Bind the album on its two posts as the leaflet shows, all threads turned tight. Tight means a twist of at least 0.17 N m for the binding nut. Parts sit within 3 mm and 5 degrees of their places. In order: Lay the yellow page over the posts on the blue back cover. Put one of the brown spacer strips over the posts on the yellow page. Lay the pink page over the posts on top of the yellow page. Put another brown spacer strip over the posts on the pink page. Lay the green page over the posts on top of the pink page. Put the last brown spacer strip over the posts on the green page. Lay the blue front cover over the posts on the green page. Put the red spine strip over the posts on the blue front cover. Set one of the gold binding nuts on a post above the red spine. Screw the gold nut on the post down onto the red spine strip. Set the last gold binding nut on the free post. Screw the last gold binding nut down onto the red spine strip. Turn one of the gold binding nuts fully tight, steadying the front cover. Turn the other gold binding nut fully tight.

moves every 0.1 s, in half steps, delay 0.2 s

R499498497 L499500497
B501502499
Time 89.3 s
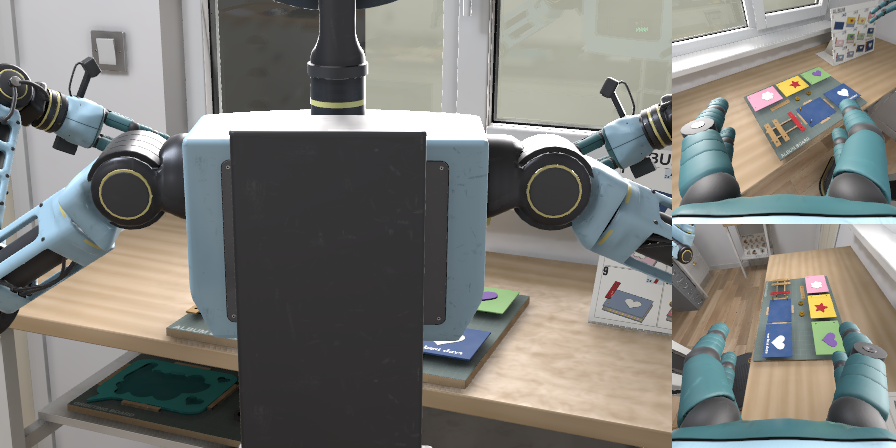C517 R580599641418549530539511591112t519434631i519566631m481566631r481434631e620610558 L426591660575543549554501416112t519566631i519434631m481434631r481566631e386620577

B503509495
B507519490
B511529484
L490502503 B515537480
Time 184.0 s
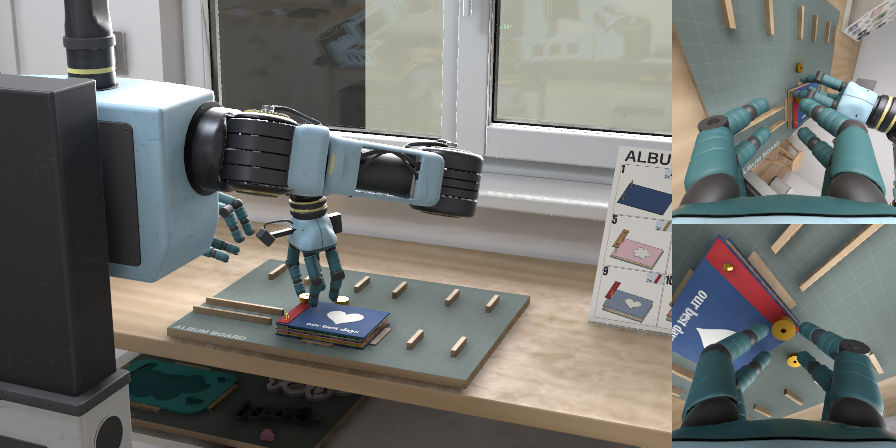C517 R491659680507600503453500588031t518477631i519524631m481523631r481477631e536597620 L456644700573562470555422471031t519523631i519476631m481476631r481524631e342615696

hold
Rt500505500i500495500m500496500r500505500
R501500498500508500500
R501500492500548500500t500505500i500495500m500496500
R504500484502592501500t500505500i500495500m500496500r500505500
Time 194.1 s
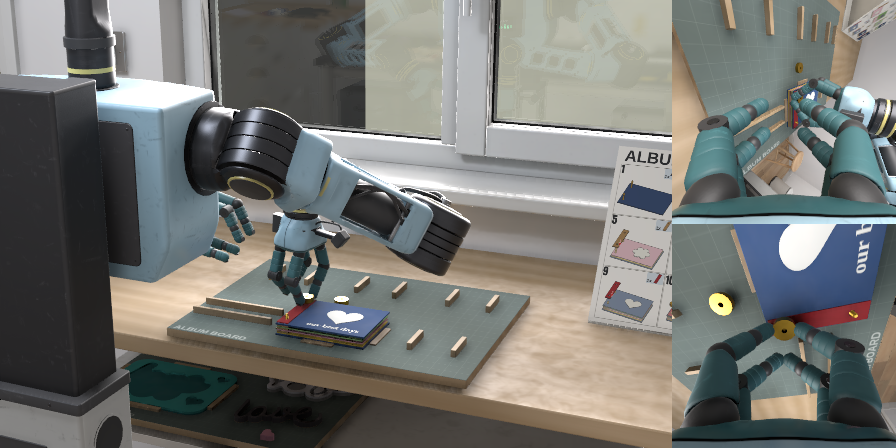C517 R484660682495600506419500441019t518483631i519518631m481506627r481493627e529616616 L456644700573562470555422471031t519523631i519476631m481476631r481524631e342615696

R520498504500650500500
R520498498500652500500
R520498493500652500500
R516498492500626500500
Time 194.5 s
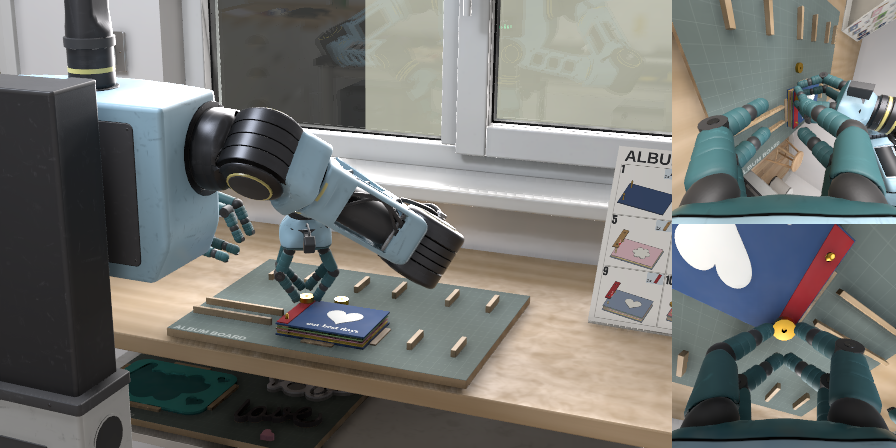C517 R488660682502600507402500521019t518483631i519518631m481506627r481493627e527620615 L456644700572562470555422471031t519523631i519476631m481476631r481524631e342615696

R509500493500580500500
hold
R501498498
hold
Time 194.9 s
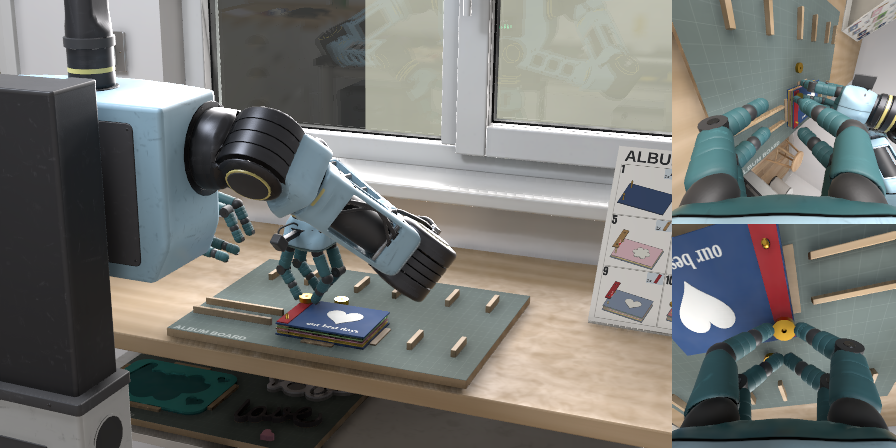C517 R490660681505600506421500561019t518483631i519518631m481506627r481493627e524623614 L456644700573562470555422471031t519523631i519476631m481476631r481524631e342615696

hold
Rt500506498i500489497
R498496499500492500500t500502499i500496499m500499500r500501500
R492496503500454500500t500499500i500501500m500501500r500499500
R487496505500408500500t500497500i500503500m500503500r500497500
R481498505500374500500t500495500i500505500m500505500r500495500
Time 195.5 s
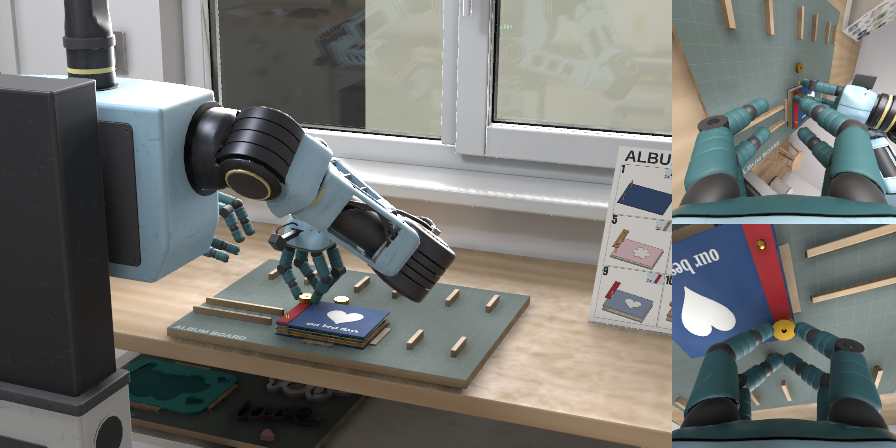C517 R490660682505600506420500561020t518482631i519518631m481507627r481492628e525623614 L456644700573562470555422471031t519523631i519476631m481476631r481524631e342615696

R478500500500356500500t500494500i500505500m500512502r500489502
R478500495502352501500t500497500i500503500m500512503r500489503
R477498493502350501500m500511503r500490503
R481498488500350500500m500507502r500493502
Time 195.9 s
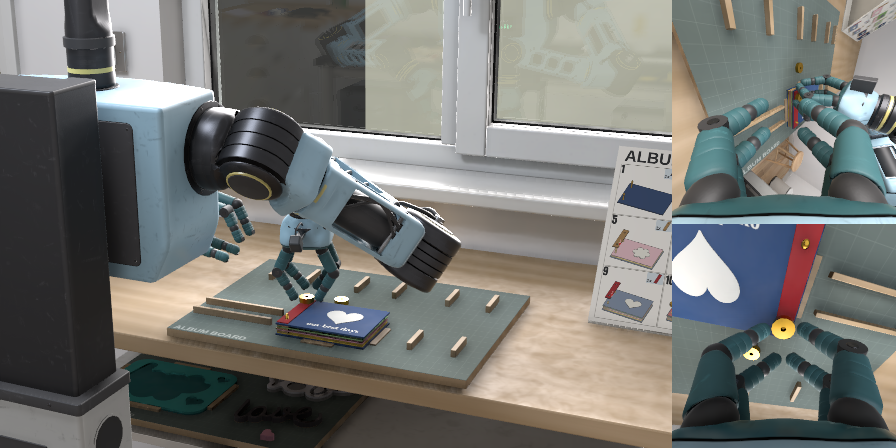C517 R486659683500600507400500498030t518476631i519523631m481513628r481486628e528618615 L456644700573562470555422471031t519523631i519476631m481476631r481524631e342615696

R483498484500350500500
R486500481500350500500m500503501
R489500478500350500500
R492500477500350500500r500499500
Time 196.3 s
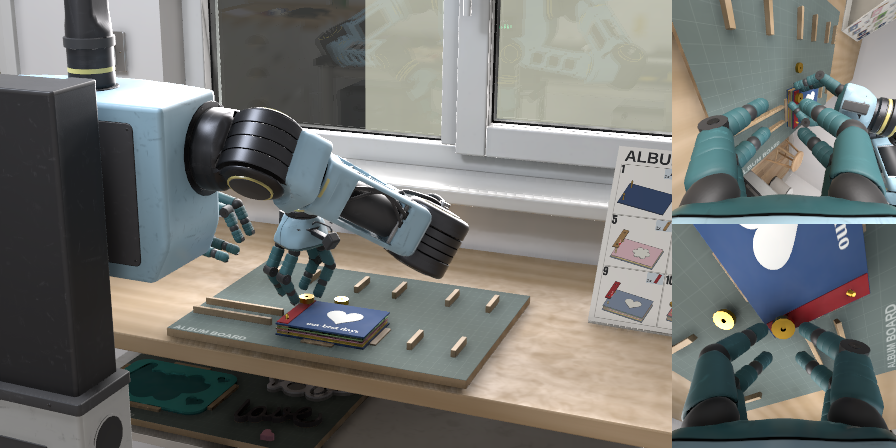C517 R483659681494600505435500424031t518476631i519523631m481522631r481478631e530614616 L456644700573562470555422471031t519523631i519476631m481476631r481524631e342615696

R498498478500350500500
R503498477500350500500
R507498477500350500500
R511498479500350500500
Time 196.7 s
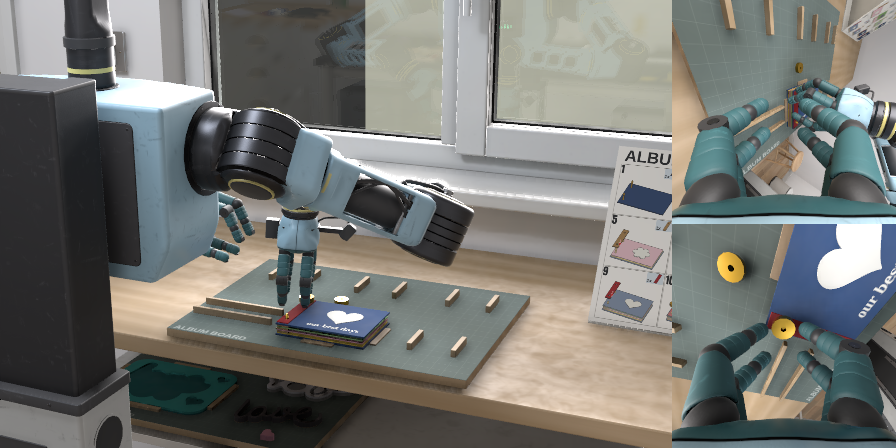C517 R482659677493600498524500403031t518476631i519523631m481523631r481477631e532610617 L456644700573562470555422471031t519523631i519476631m481476631r481524631e342615696

R514500482500350500500
R519500486500350500500
R521500491500350500500
R522498494500350500500
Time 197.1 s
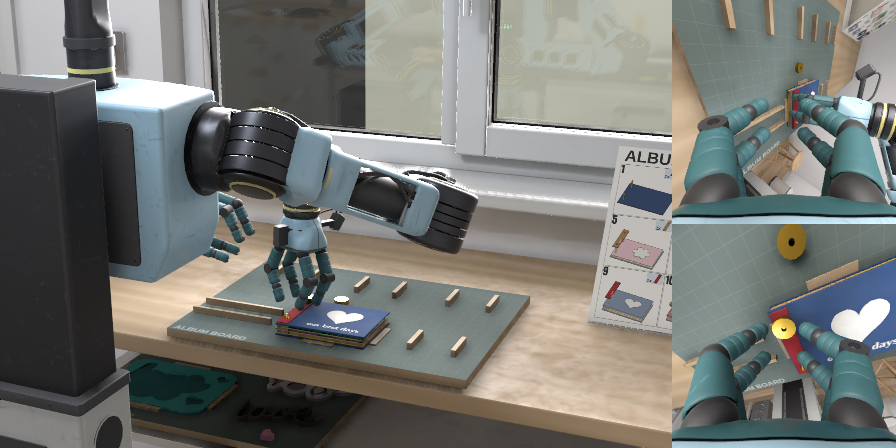C517 R484659674496600493583500444031t518476631i519523631m481523631r481477631e533607618 L456644700573562470555422471031t519523631i519476631m481476631r481524631e342615696

R522498498500350500500
R520498504500350500500
R519498508501350498500
R516500513501350498500
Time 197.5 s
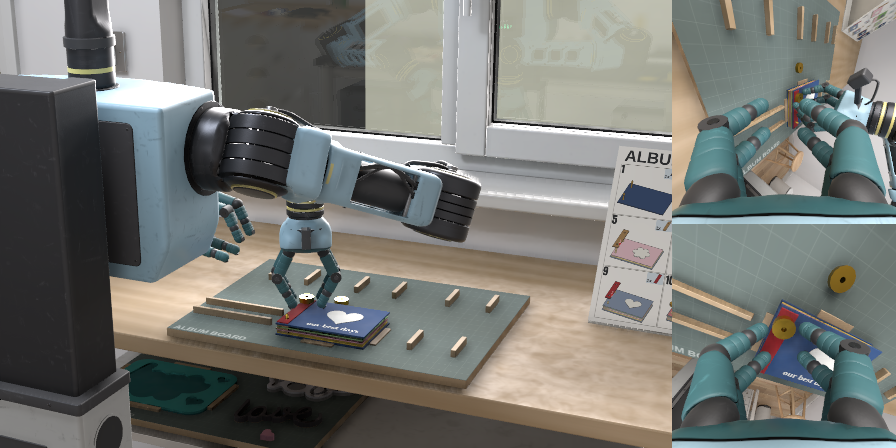C517 R488659674502600492597500524031t518476631i519523631m481523631r481477631e535603618 L456644700573562470555422471031t519523631i519476631m481476631r481524631e342615696

R513500516501350498500
R509498519500350500500
R505498519500350500500
R501498520500350500500
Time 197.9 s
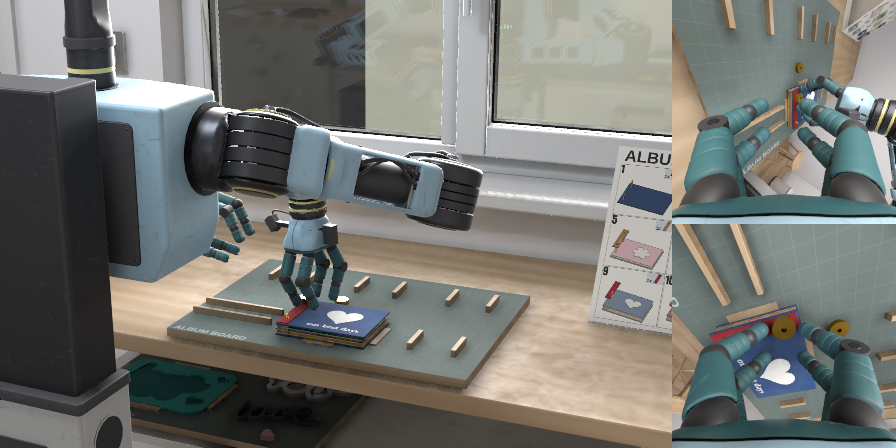C517 R491659676507600497537500593031t518476631i519523631m481523631r481477631e535600619 L456644700573562470555422471031t519523631i519476631m481476631r481524631e342615696

R497498518501356498500
R497500514501396498500
R497498507500442500500
hold
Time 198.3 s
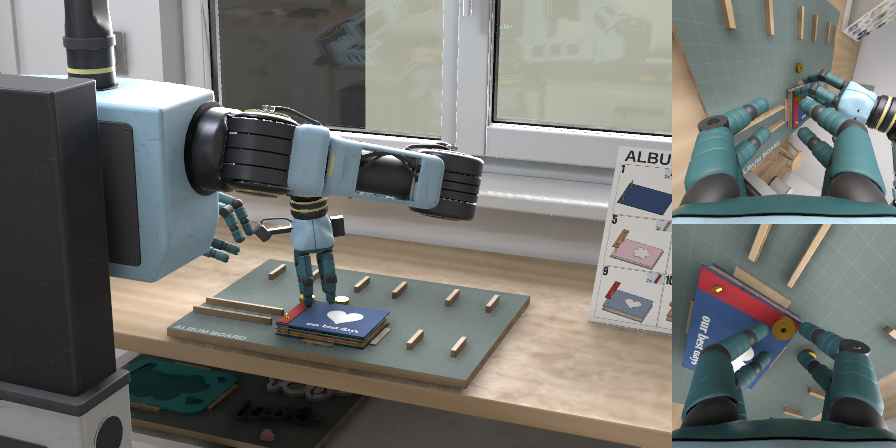C517 R491659679507600503467500595031t518476631i519523631m481523631r481477631e536597620 L456644700573562470555422471031t519523631i519476631m481476631r481524631e342615696

R499500497500494500500
hold
hold
hold
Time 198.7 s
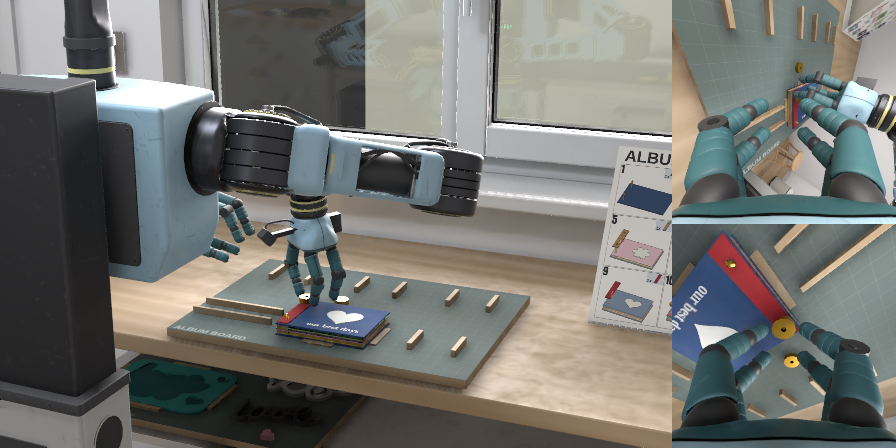C517 R491659680507600504452500588031t518476631i519523631m481523631r481477631e536597620 L456644700573562470555422471031t519523631i519476631m481476631r481524631e342615696

Rt500504500i500495500m500495500r500505500
R499500497500510500500
R501500492500548500500t500504500i500495500m500495500
R503500486500592500500t500504500i500495500m500495500r500505500
R502498479500626500500t500504500
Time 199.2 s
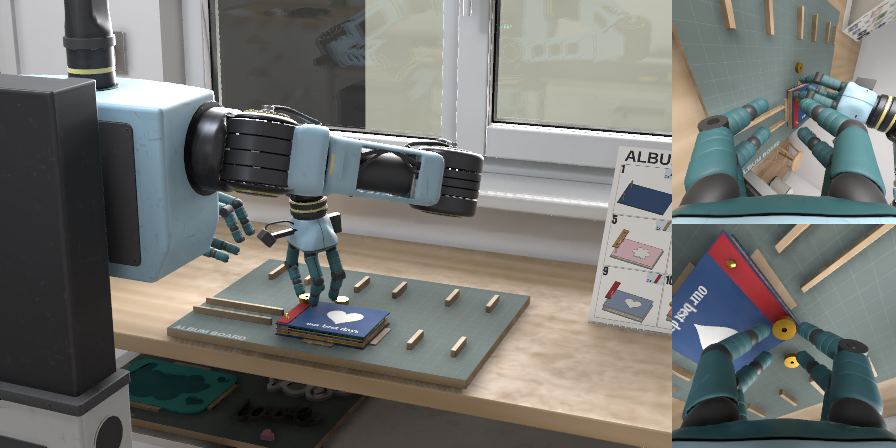C517 R491660680507600504455500589024t518480631i519520631m481520631r481480631e536597620 L456644700573562470555422471031t519523631i519476631m481476631r481524631e342615696

R499498476500642500500t500501500i500497499m500497499r500503499
R495498476500648500500t500504499i500492497m500493498r500506498
R490500477500650500500t500507497i500486495m500489495r500510496
R486500481500650500500i500486495
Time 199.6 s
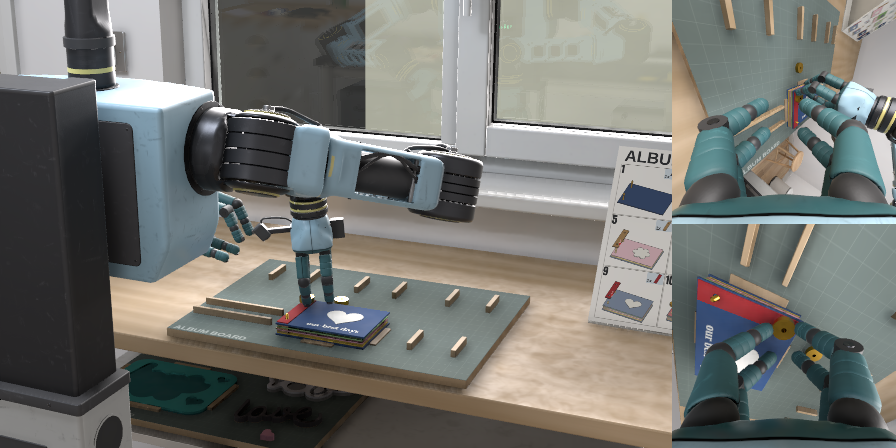C517 R491660677508600498520500598021t518481631i519519632m481516631r481484631e535600619 L456644700573562470555422471031t519523631i519476631m481476631r481524631e342615696

R483498482500650500500t500509497i500485495m500491497r500509497
R481498488500650500500
R479498489500652500500r500503499
R478500495500652500500m500497499
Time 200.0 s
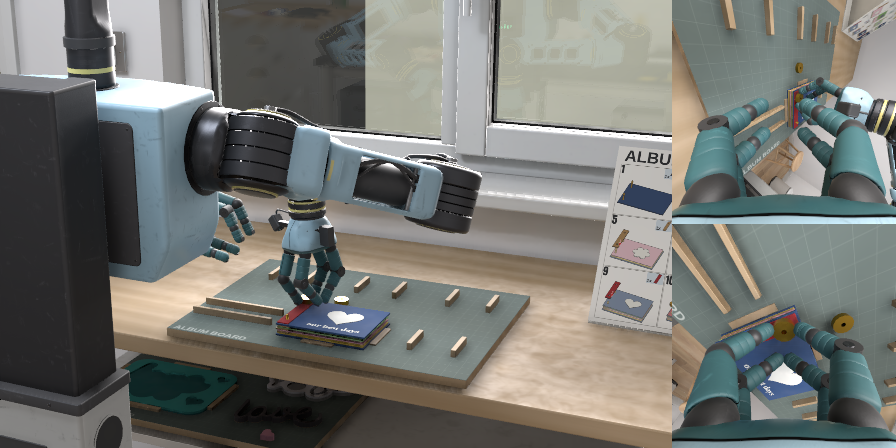C517 R488660674503600493591500542019t518482630i519517631m481506627r481493628e535603618 L456644700573562470555422471031t519523631i519476631m481476631r481524631e342615696

R477500499502652501500
R479500504502650501500
R480498507502650501500
R482498512500650500500
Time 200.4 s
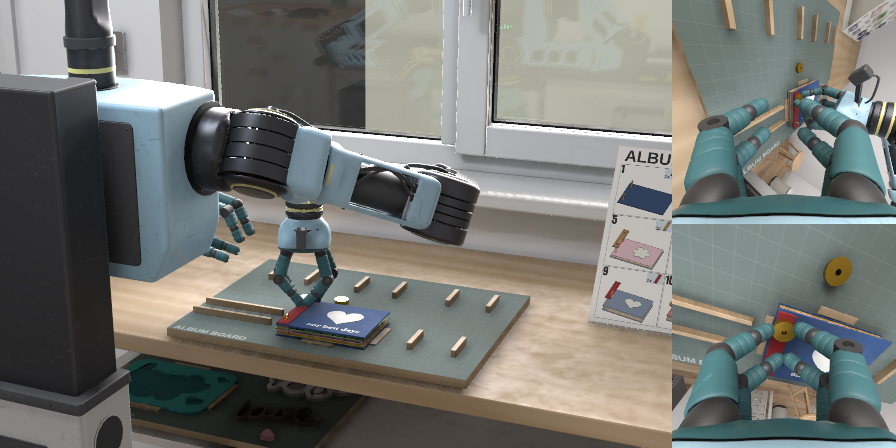C517 R485660674498600492595500469018t518483630i519517631m481506628r481493628e533607618 L456644700573562470555422471031t519523631i519476631m481476631r481524631e342615696

R485498515500650500500
R488500519500650500500
R492498520502650501500
R495498522502650501500
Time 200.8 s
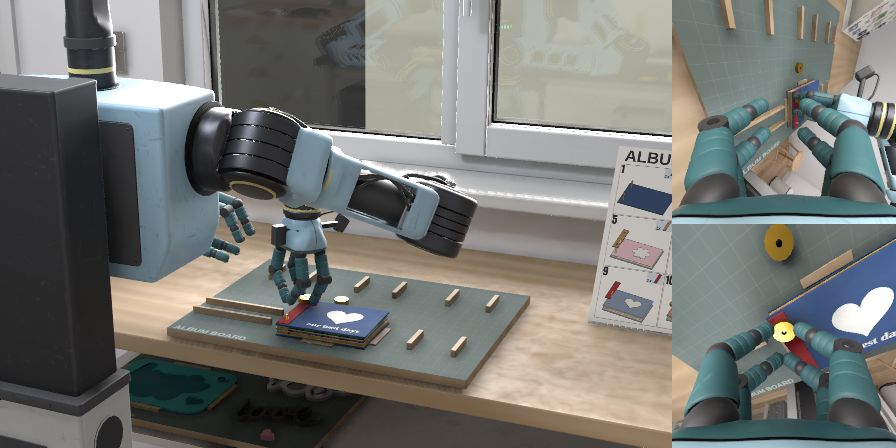C517 R483660676493600496541499409018t518483630i519518631m481506628r481493628e532610617 L456644700572562470555422471031t519523631i519476631m481476631r481524631e342615696

R500498522502650501500
R504498521502650501500
R509498519502650501500
R513500516502652501500
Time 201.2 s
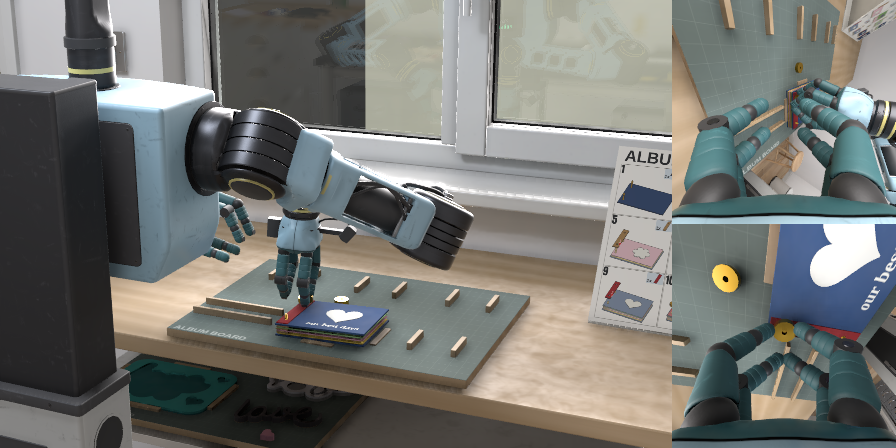C517 R483660679493600503459500409018t518483630i519518631m481506628r481493628e530614616 L456644700572562470555422471031t519523631i519476631m481476631r481524631e343615696

R518498514502652501500
R520498508500652500500
R520498504500650500500
R520498499500650500500
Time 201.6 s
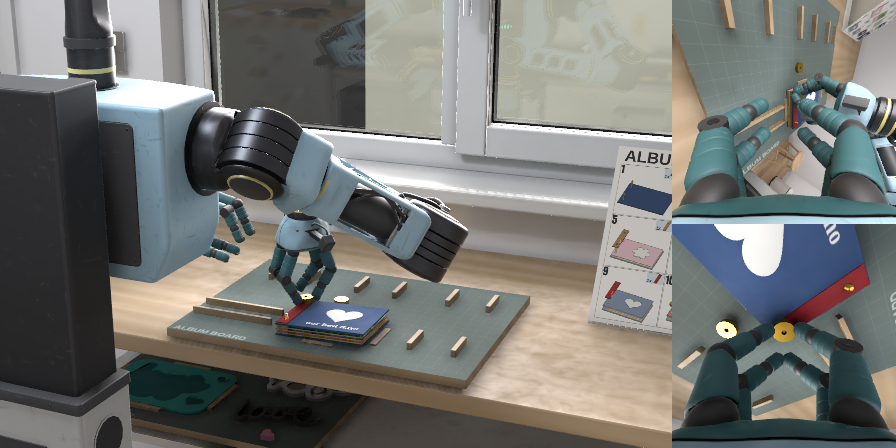C517 R486660682498600507402500480018t518483630i519518631m481506628r481493628e528618615 L456644700572562470555422471031t519523631i519476631m481476631r481524631e343615696

R520498498501642498500
R513500495501604498500
R507498494501560498500
hold
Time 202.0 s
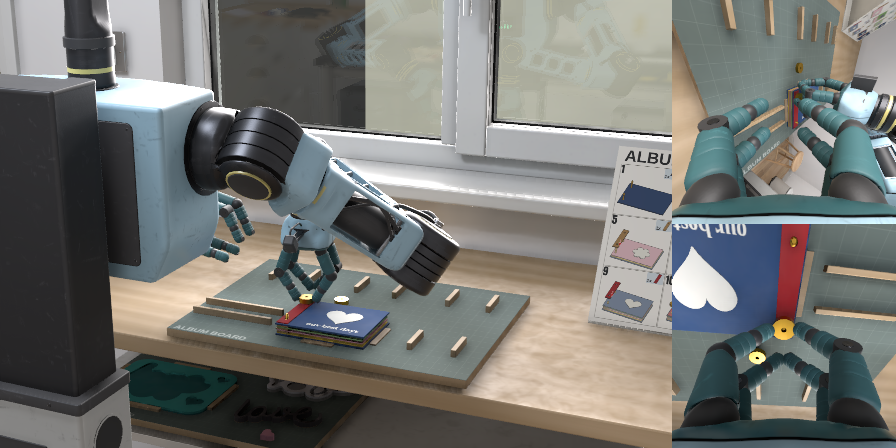C517 R489660682503600506413500549018t518483630i519517631m481506628r481493628e525622615 L456644700573562470555422471031t519523631i519476631m481476631r481524631e342615696

hold
hold
hold
Rt500504499i500493498m500499500r500502500
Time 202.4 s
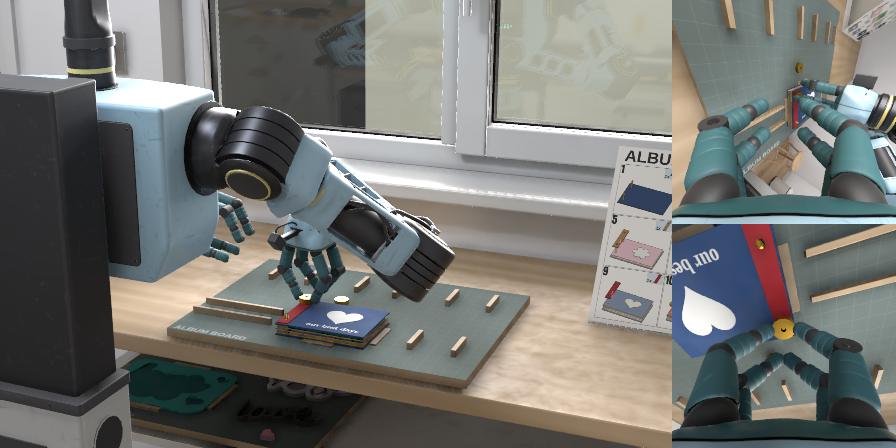C517 R490659682505600506422500563019t518482631i519518632m481506628r481492628e524623614 L456644700573562470555422471031t519523631i519476631m481476631r481524631e342615696

Rt500499500i500499500m500499500r500499500
Rt500498500i500502500m500502500r500498500
Rt500496500i500504500m500504500r500496500
Rt500493500i500507499m500512501r500489501
Rt501493500m500514502r500488502
Rt501497500m500513502r500489502
Rt501500500i500501500m500509502r500492502
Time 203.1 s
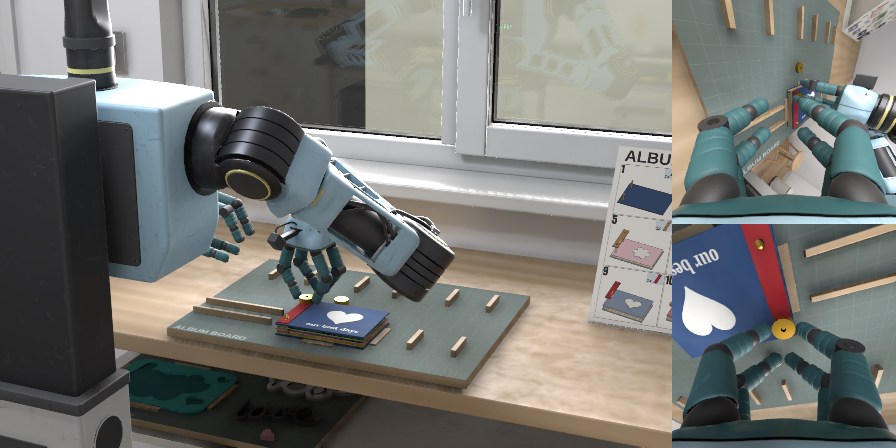C517 R490659682505600506422500563031t518475631i519523631m481515629r481484629e524623615 L456644700573562470555422471031t519523631i519476631m481476631r481524631e342615696

R501492498500494500500
R500478500500482500500m500503501
R504470502497458501500
R506470507497432501500
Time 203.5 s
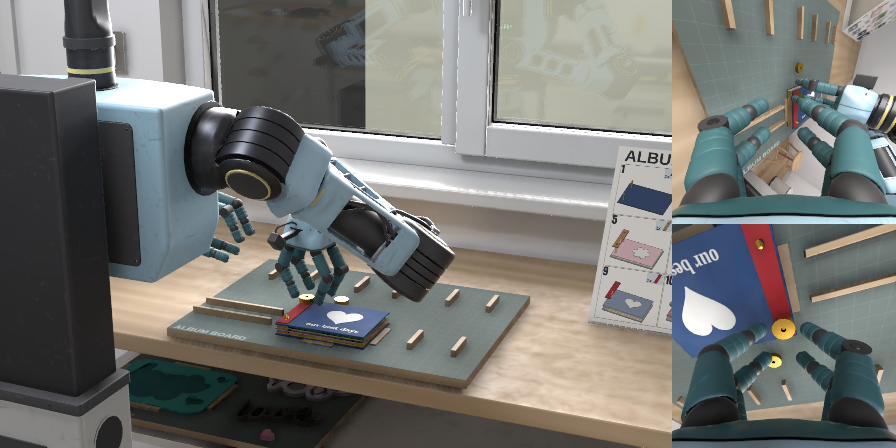C517 R490659682505600506421501562033t519475631i519524631m481523631r481477631e524623615 L456644700573562470555422471031t519523631i519476631m481476631r481524631e342615696

R509478510496410500500r500499500e525458512
R512484513497398501500e530450512
R514490514497394501500
R515494515497392501500
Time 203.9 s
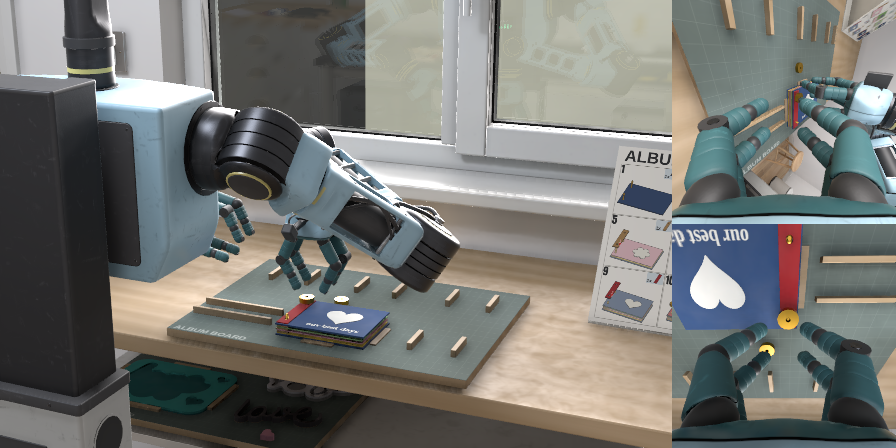C517 R491655683503600505404501529033t519475631i519524631m481524631r481476631e528617617 L456644700573562470555422471031t519523631i519476631m481476631r481524631e342615696

R515498515499392502500
R515498517499392502500
R515498517501392503500
R515498517504392502500
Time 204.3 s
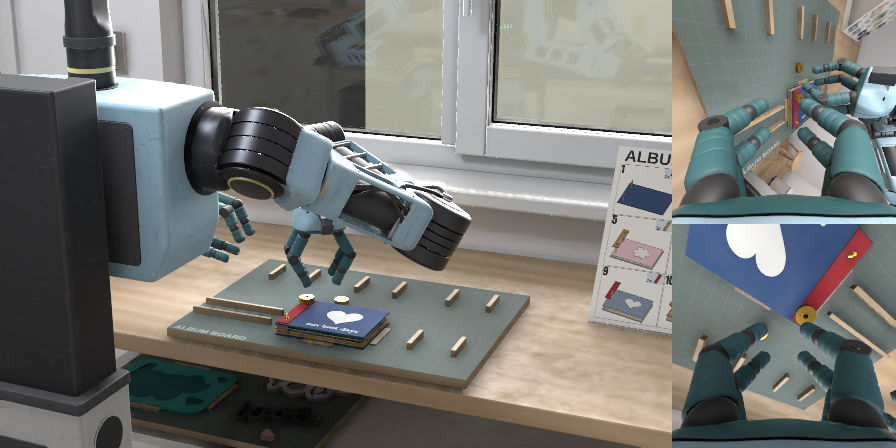C517 R493654686498600504407499462033t519475631i519524631m481524631r481476631e531612618 L456644700573562470555422471031t519523631i519476631m481476631r481524631e342615696

R515504517504398502500
R516508519506410502500
R514518519504434502500
R512526513504460502500
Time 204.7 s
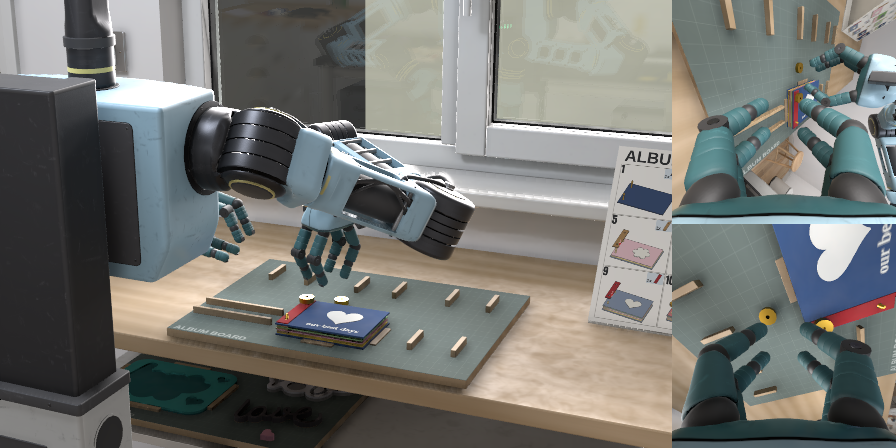C517 R496654689494600503443499418033t519475631i519524631m481524631r481476631e532609619 L456644700573562470555422471031t519523631i519476631m481476631r481524631e342615696

R506526507
R504518502
hold
hold
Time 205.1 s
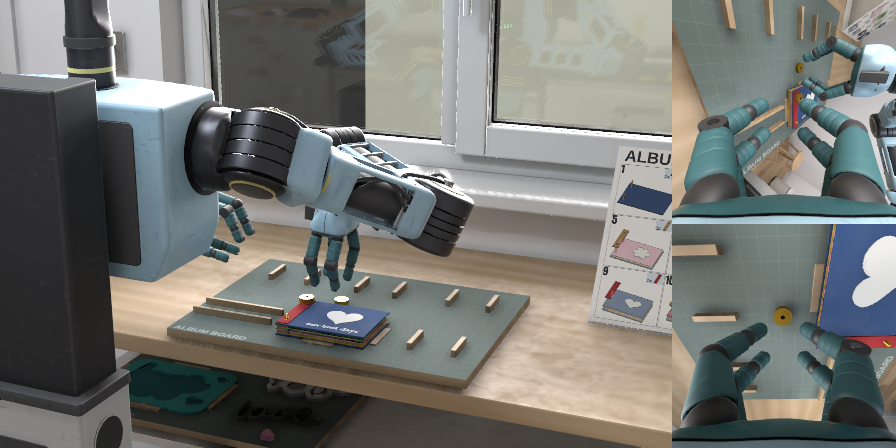C517 R497658691493600503458500409033t519475631i519524631m481524631r481476631e531609619 L456644700573562470555422471031t519523631i519476631m481476631r481524631e342615696

hold
R498500499
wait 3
R499512497
R497524497498502499500
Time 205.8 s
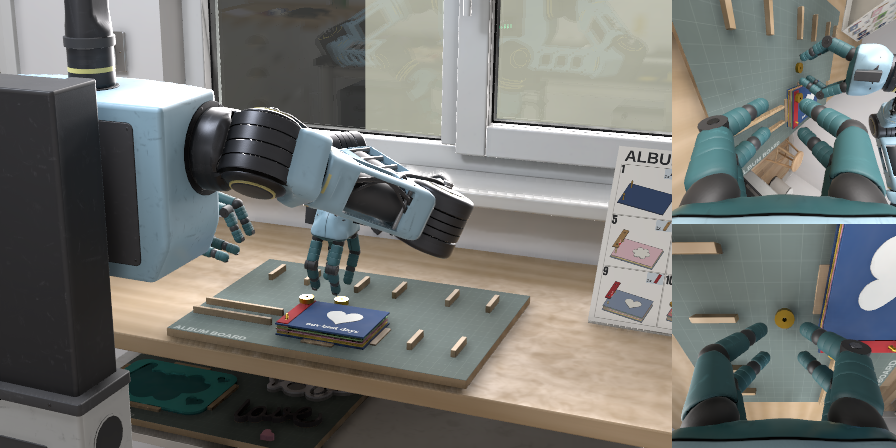C517 R497659691493600503458500409033t519475631i519524631m481524631r481476631e531610619 L456644700573562470555422471031t519523631i519476631m481476631r481524631e342615696

R497532497
R496530498
R498522499
R498516499
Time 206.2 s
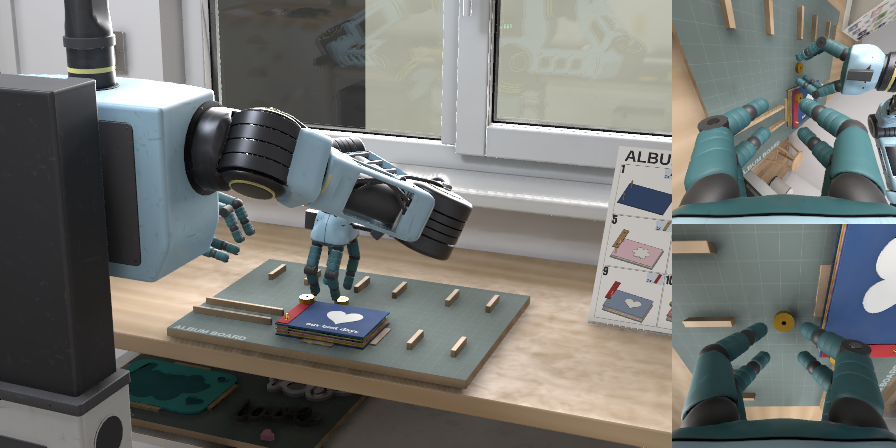C517 R497663691493600503457499409033t519475631i519524631m481524631r481476631e530611619 L456644700573562470555422471031t519523631i519476631m481476631r481524631e342615696

hold
R499504497
hold
hold
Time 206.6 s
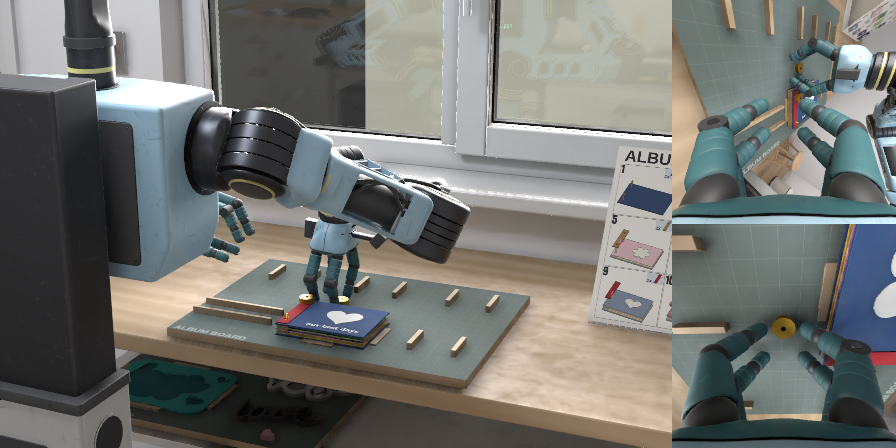C517 R497665691493600503457499410033t519475631i519524631m481524631r481476631e530612619 L456644700573562470555422471031t519523631i519476631m481476631r481524631e342615696

Rt500504500i500495500m500495500r500505500
hold
Rt500504500i500495500
Rt500504500i500495500m500495500r500505500
Rt500504500i500496500m500496500r500505500
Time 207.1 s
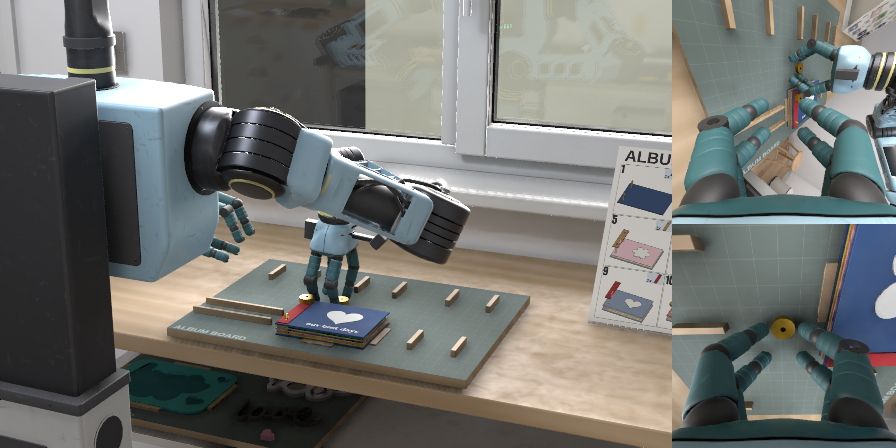C517 R497665691493600503457499410026t519479631i519521631m481520631r481479631e530612619 L456644700573562470555422471031t519523631i519476631m481476631r481524631e342615696

Rt500500501i500499500m500499500r500501500
Rt500503499i500494498m500496499r500504499
Rt500506498i500489496m500492497r500508497
Rt500508497i500487495m500489496r500511496
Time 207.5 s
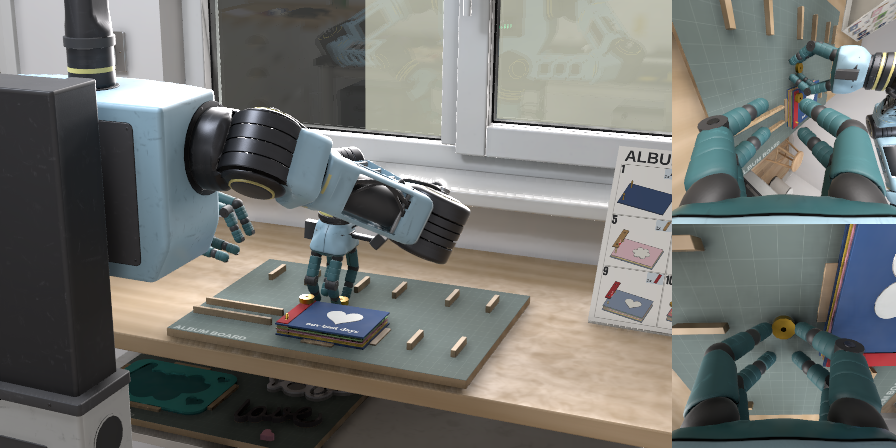C517 R497665691493600503457499410023t519480632i519519631m481517631r481483631e530612619 L456644700573562470555422471031t519523631i519476631m481476631r481524631e342615696

hold
Rt500509497i500486495m500493497r500507497
Rt500508498i500488497m500498500r500502500
Rt500505499i500492498m500503502r500497502
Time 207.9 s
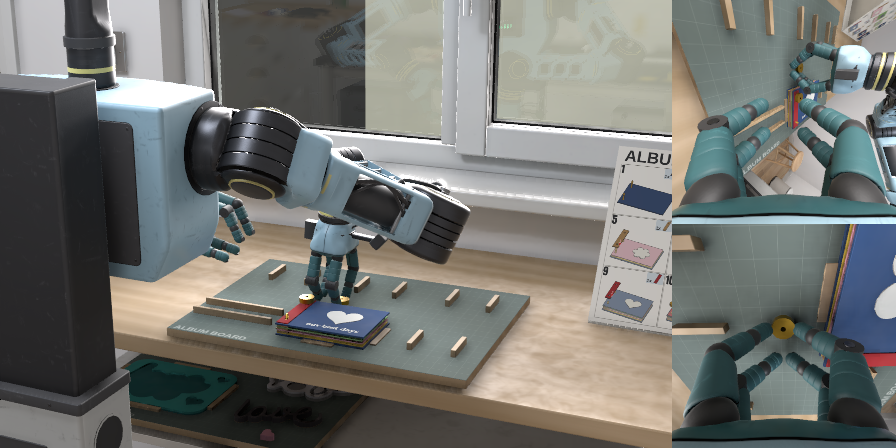C517 R497665691493600503457499410020t519481631i519517631m481507627r481492627e530612619 L456644700573562470555422471031t519523631i519476631m481476631r481524631e342615696

Rt500504499i500494498m500504502r500495502
Ri500493498
R498494499
R499482497
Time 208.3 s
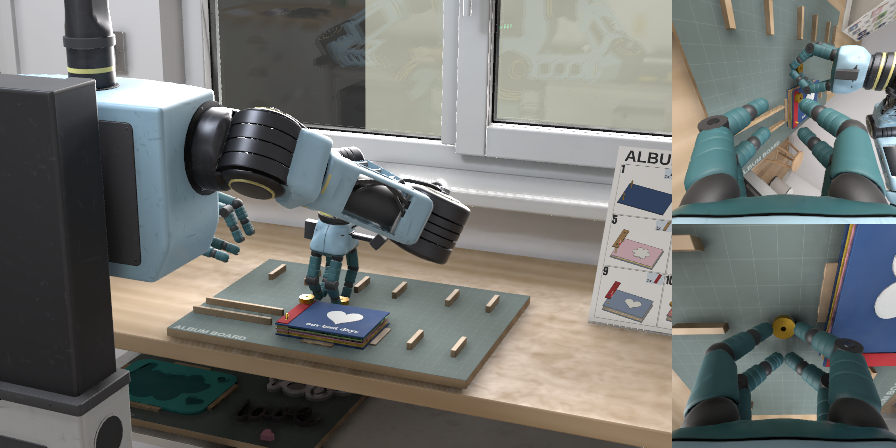C517 R497665691493600503457499410020t519481631i519518631m481509629r481490629e530612619 L456644700573562470555422471031t519523631i519476631m481476631r481524631e342615696

R498470499503488499500
R501460498503468497500
R501456498504440495500
R499458497505416493500
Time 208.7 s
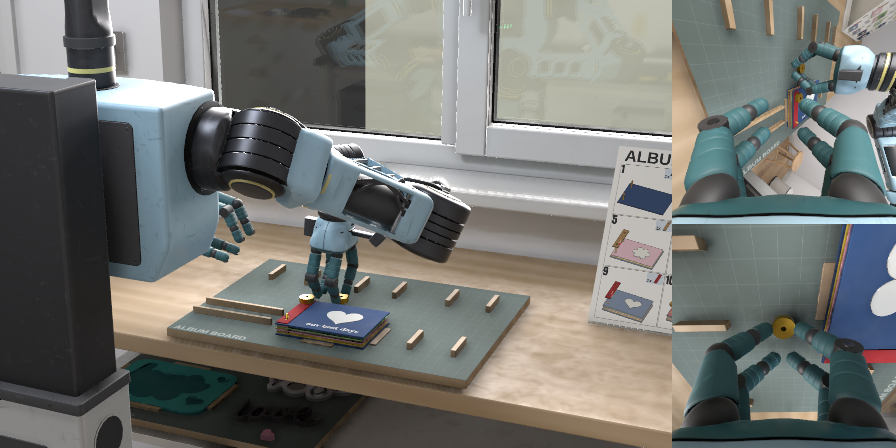C517 R497662691493600503463501407021t519481631i519518631m481510629r481488629e531610619 L456644700573562470555422471031t519523631i519476631m481476631r481524631e342615696

R496462494505398493500i500492498r500501500
R494466489505390493500t500505498i500490497m500499499r500502499
R492468484505386493500t500506498i500489496m500497499r500504499
R491474479505386493500t500507498i500488496m500496499
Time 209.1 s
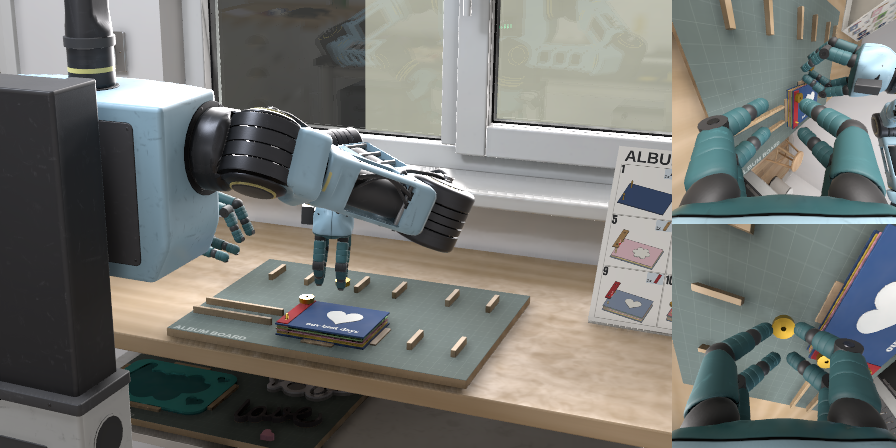C517 R496656691495600503513504401020t519481631i519518631m481510629r481489629e532606620 L456644700573562470555422471031t519523631i519476631m481476631r481524631e342615696

R489480474503386493500t500508497i500487495m500495498r500505498
R486486471503386493500t500509497i500486495m500496498r500505498
R485492468501386492500
R483496467501386492500r500503499
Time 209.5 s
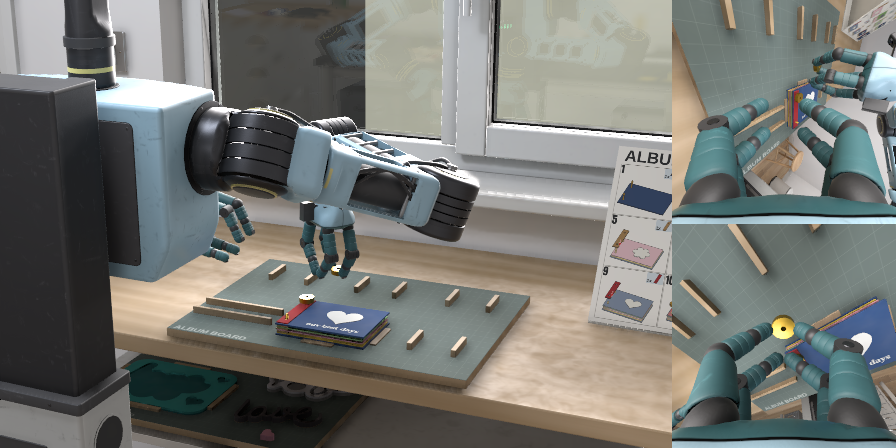C517 R495652688497600503564504423019t519482631i519517631m481507628r481492628e534603619 L456644700573562470555422471031t519523631i519476631m481476631r481524631e342615696

R485496468501386492500
R483498467501384492500
R486498466499384493500
R486500466499386493500
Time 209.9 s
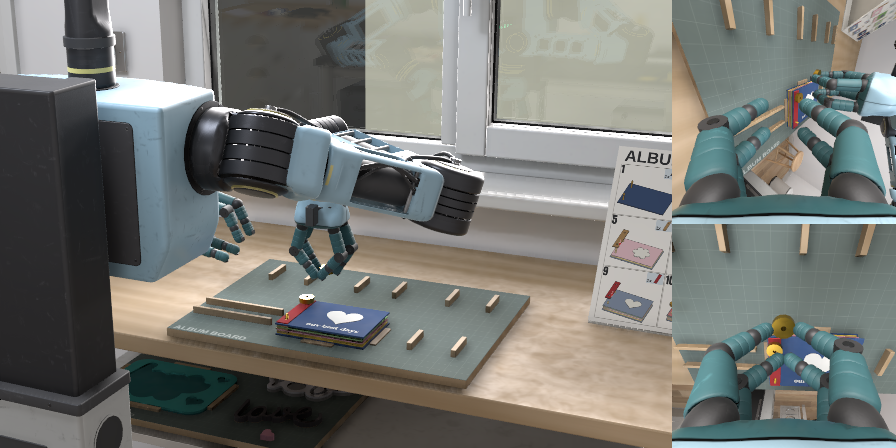C517 R493651683500600503597501477019t519482630i519517631m481507627r481493628e536601618 L456644700573562470555422471031t519523631i519476631m481476631r481524631e342615696

R486498466499386493500
R483500467497386492500
R483498467497386492500
R483500467495386491500
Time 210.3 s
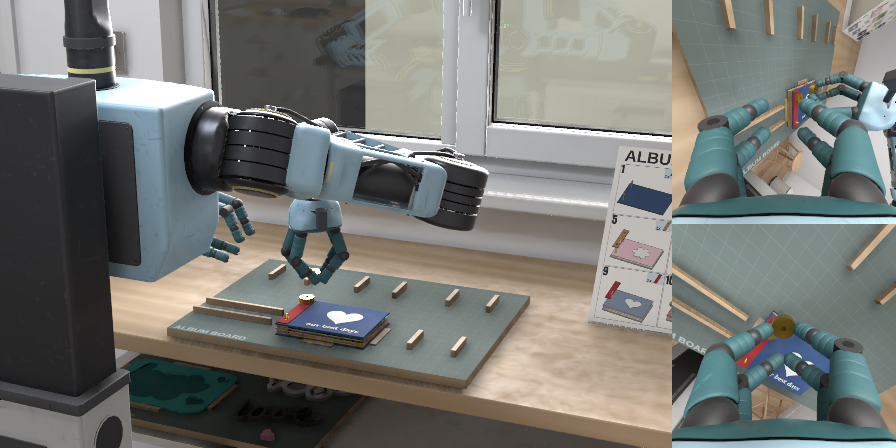C517 R490651678502600503592497540019t519482630i519517631m481507627r481493628e537599616 L456644700573562470555422471031t519523631i519476631m481476631r481524631e342615696

R485498468494386493500
R486500466494386493500
R486498466494386493500
R486500466494386493500
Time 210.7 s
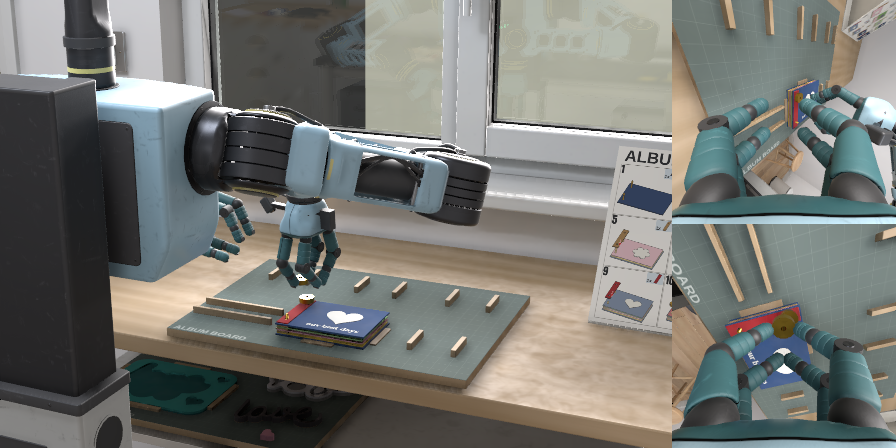C517 R488651673504600503549495587019t519482630i519517631m481507627r481493628e538598615 L456644700573562470555422471031t519523631i519476631m481476631r481524631e342615696

R484500465492392493500
R483506463492402493500
R483512467493424495500
R487522473
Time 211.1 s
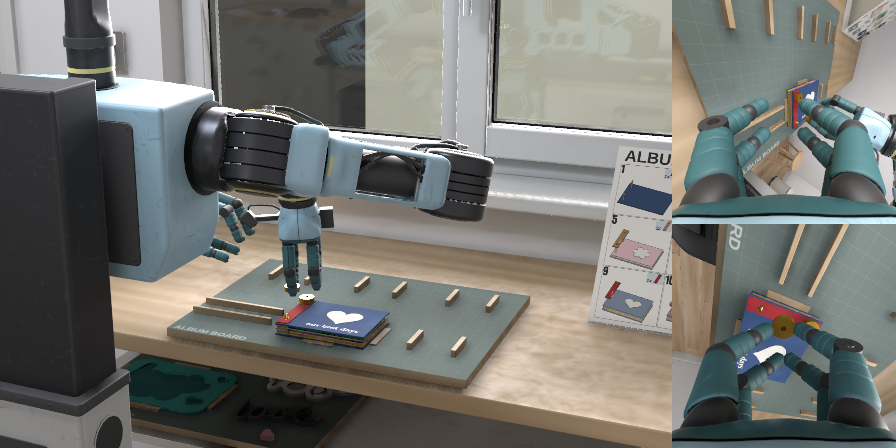C517 R486652667507600503489498599019t519482630i519517631m481507627r481493628e538596614 L456644700573562470555422471031t519523631i519476631m481476631r481524631e342615696

R492526484498480499500
R497522492t500507499i500487496m500499500r500500499
Rt500504499i500492497m500503501r500496501
R499506497t500503500i500493498m500505502r500495502
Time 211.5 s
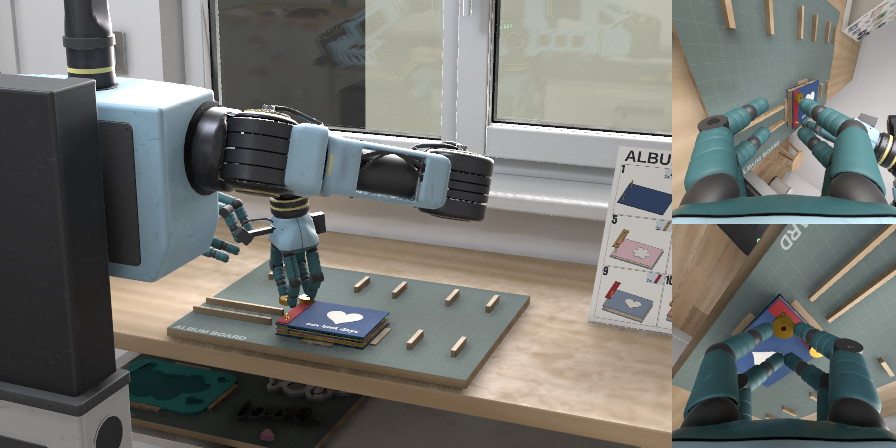C517 R484656663507600503463500593019t519482631i519517631m481507627r481493628e538597613 L456644700573562470555422471031t519523631i519476631m481476631r481524631e342615696

Rt500504499
R499502497m500503501
Rr500499500
hold
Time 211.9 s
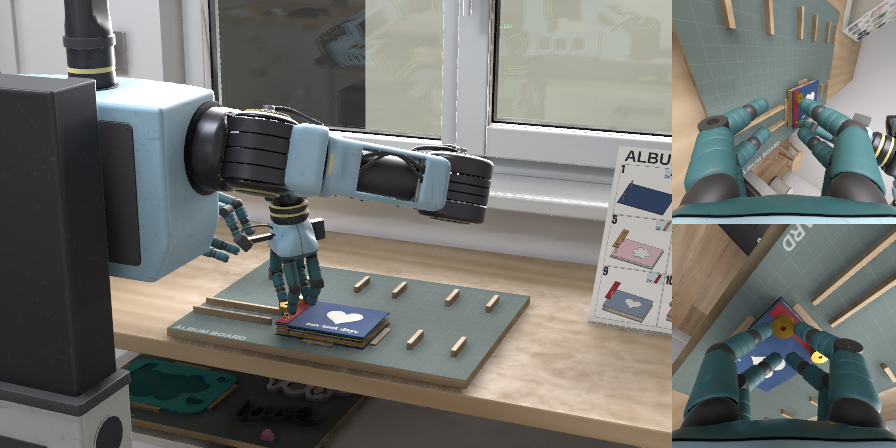C517 R484656663507600503463500593020t519481631i519517631m481511629r481489629e538597613 L456644700573562470555422471031t519523631i519476631m481476631r481524631e342615696

hold
R498500499
R497500501
R499502502
R500504500
R500506500
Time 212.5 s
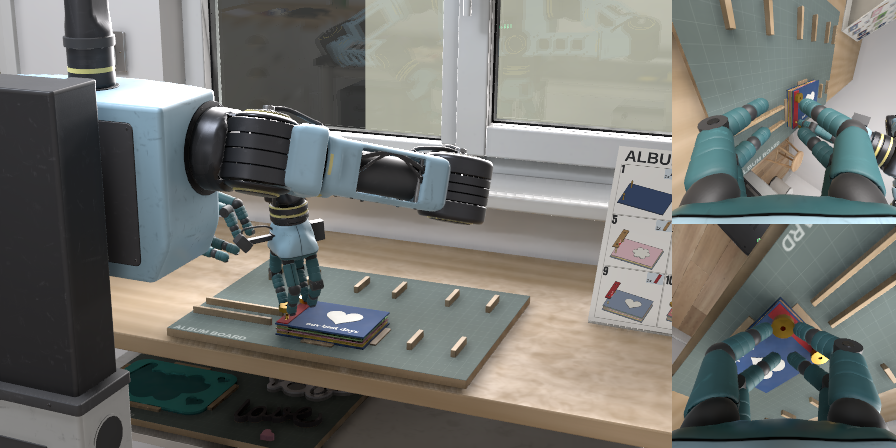C517 R484657664507600503463500593020t519481631i519517631m481511629r481488629e538598614 L456644700573562470555422471031t519523631i519476631m481476631r481524631e342615696

R499506497
R499508497
R499508497
R498508499
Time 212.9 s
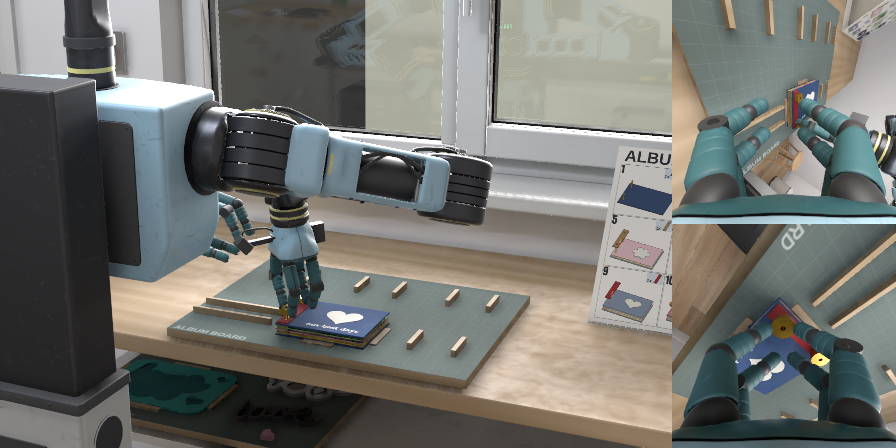C517 R484658664507600502463500593020t519481631i519517631m481511629r481488629e538598614 L456644700573562470555422471031t519523631i519476631m481476631r481524631e342615696

R498504499
hold
hold
R499500491500544500500
R499500482500588500500
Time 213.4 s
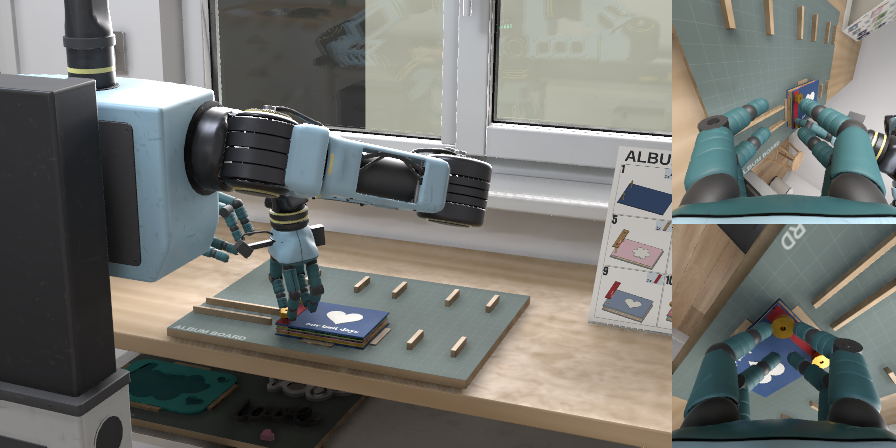C517 R484659664507600503463500593020t519481631i519517631m481511629r481488629e538598614 L456644700573562470555422471031t519523631i519476631m481476631r481524631e342615696

R498500478502624501500t500505498m500499500r500501500
R496500477500638500500t500506498i500492497m500498499r500502499
R494500478500642500500t500506498i500490497m500496499r500503499
R489500478500642500500t500507498i500489496m500496498r500504498
